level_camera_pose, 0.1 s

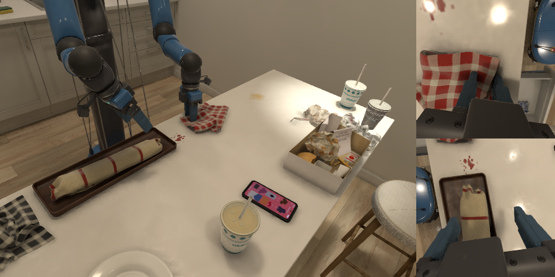R -170 483 657, 44 88 19, 71 -21 -68, 94. L -15 626 915, 5 100 -7, -54 9 84, 29. Base. Camera 1560, 6 63 78, 100 -9 0
R458621414544588519571479432094 L496656479505600493446509584029 B500500500

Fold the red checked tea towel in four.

L497657478505600492446509584021
